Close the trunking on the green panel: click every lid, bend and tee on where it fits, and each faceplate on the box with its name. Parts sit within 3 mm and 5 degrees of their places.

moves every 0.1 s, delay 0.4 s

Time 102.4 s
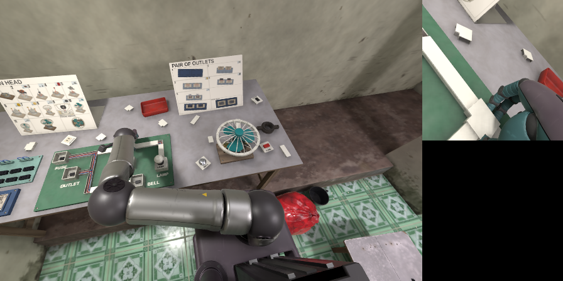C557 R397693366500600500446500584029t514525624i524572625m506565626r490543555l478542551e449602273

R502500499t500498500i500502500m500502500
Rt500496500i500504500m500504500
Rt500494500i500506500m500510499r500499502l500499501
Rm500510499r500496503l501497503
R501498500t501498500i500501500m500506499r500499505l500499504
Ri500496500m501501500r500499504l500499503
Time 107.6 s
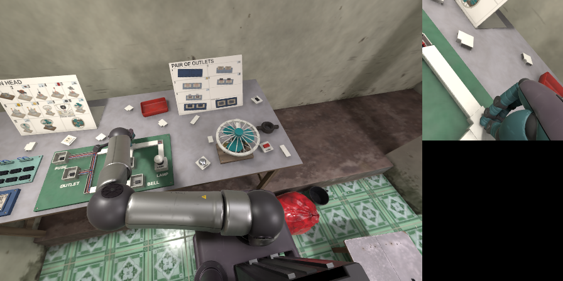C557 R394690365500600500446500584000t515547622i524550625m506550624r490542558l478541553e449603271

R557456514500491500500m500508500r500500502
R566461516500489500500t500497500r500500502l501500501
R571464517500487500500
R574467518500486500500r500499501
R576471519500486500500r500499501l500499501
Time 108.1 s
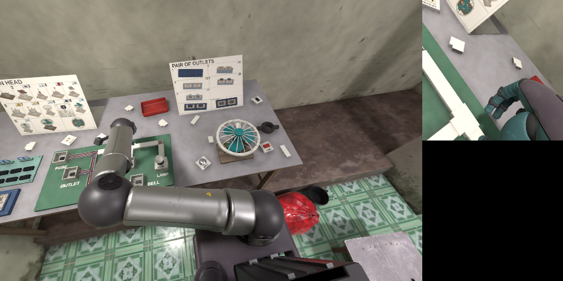C557 R403677367500600500442500581034t515522625i524571626m506572625r490541564l478540558e452591272

R578476519500485500500
R579480520500485500500
R580485520500484500500
R581490520500484500500
R581495520500484500500
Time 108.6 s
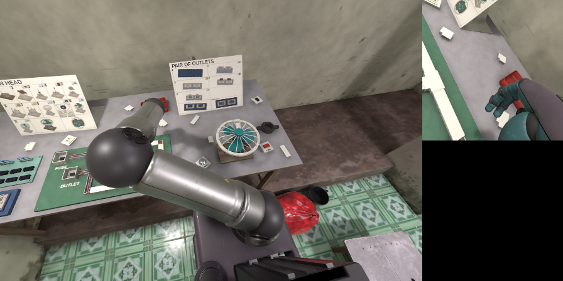C557 R431664374500600500428500570037t515520624i524573626m506573625r490540566l479539559e466567283

R582498520500484500500e525500543
R582500520500484500500
R582502520500485500500
R581506520500485500500
R581510520500485500500
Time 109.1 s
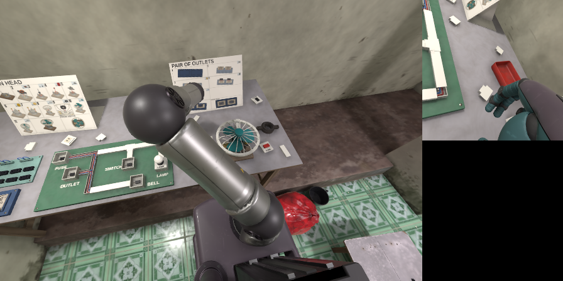C557 R463659383500600500415500552037t515520624i524573626m506573625r490540566l478539559e480557298

R580516520500485500500
R579521520500486500500
R578526519500486500500
R576530518500486500500
R574532517500487500500
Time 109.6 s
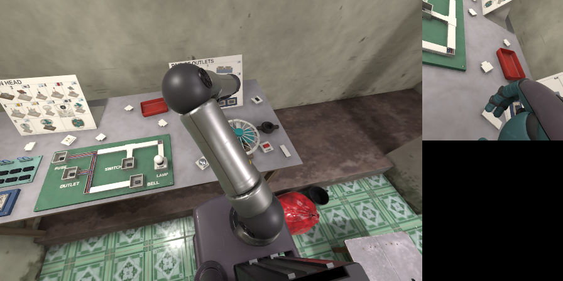C557 R496661392500600500405500533037t515520624i524573626m506573625r490540566l478539559e491561318

R571532517500488500500
R562528514500490500500
R548522511500493500500
R532515507500496500500
R517508503
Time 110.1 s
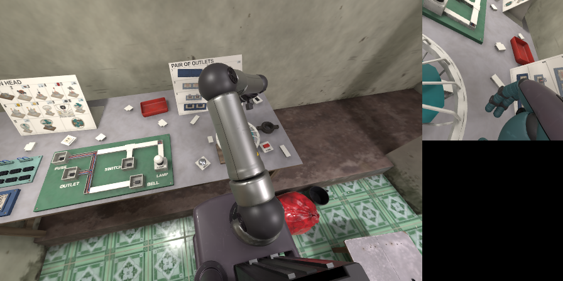C557 R527672400500600500401500513037t515520624i524573626m506573625r490540566l478539559e506574339

hold
R502500500
hold
hold
hold
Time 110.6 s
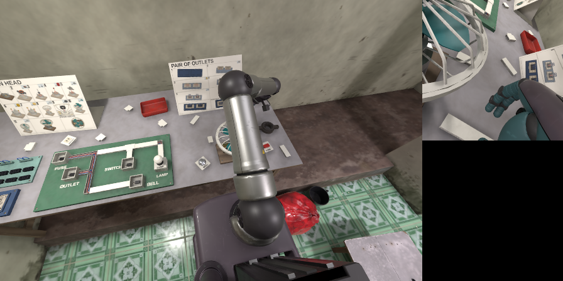C557 R542680404500600500400500505037t515520624i524573626m506573625r490540566l478539559e519585349

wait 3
R499508500500499500500
R499517501
R500530501501499500500
R500538501501499500500
R500539500
R500535500t500505500i500493500m500495500
R500526499
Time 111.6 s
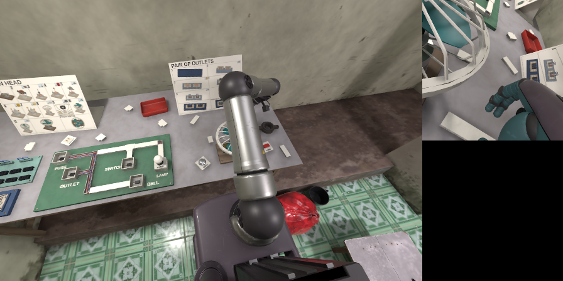C557 R542682404500600500400500505037t515520624i524573626m506573625r490540566l478539559e520587350

R501518499t500505500i500493500m500495500
R501510499t500505500i500493499m500495500
Rt500504500i500493500m500495500
Rt500499500i500498500m500495500
Rt500501500i499498500m500499500
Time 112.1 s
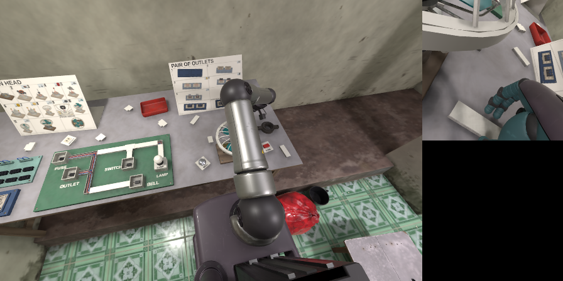C557 R542696405500600500400500504030t515524624i524568626m506570625r490540566l478539559e522596353

Rt501511497i499495498m500497498r500500499l501500499
Rt502519495i498491497m500494497r500500497l501500497
Rt502524492i498488496m500491496
Rt502522493r500500497
Rr500500497l501501497
hold
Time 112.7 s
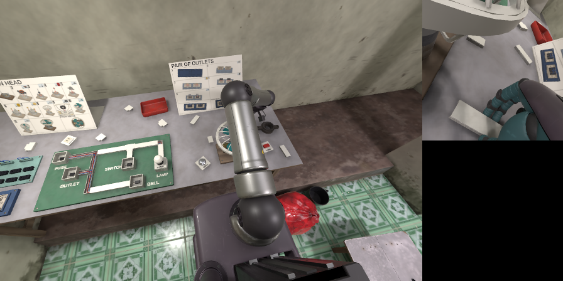C557 R542698405500600501400500504024t515525625i524563626m506564625r490540566l478539559e522597354

R500498499t502519495i498489497m499492497r500500497
R499492499t502517495i498490497r500501497l500500498
R493480500t502515496m499493497l500500498e489489495
R484466501i499491497m500494498r500501497l500500498
R470457502500501500500t502514496l500501498
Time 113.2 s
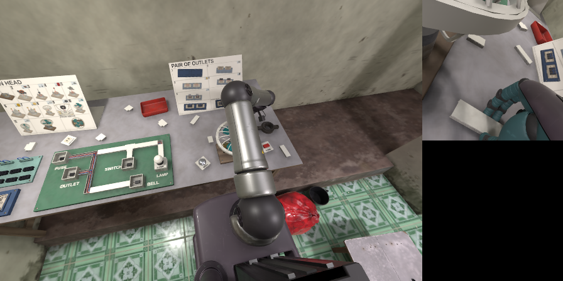C557 R542698405499600500400499504021t515528624i524563626m507564625r490540561l479540555e522597354

R456456504500502499500r500501498
R446459505500503499500t501513497i499492498
R444465505500503499500m499495498r499501499l500501499
R451471504r499502499
R462479503t502513497l500501500
